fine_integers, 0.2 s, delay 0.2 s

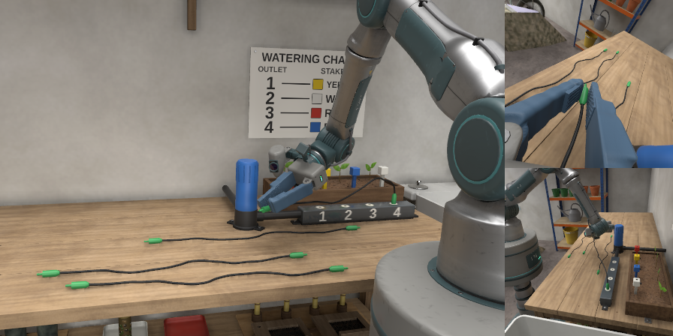R 503 180 113, -37 80 -47, 90 44 5, 11. Base. Camera -401 451 405, 94 -25 -22, -25 -97 3
50279,18045,11319,-11083,-18418,-7259,1073,0,0,0

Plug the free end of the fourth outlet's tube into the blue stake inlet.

50450,17847,13428,-11184,-18745,-7026,0,11,-18,-1
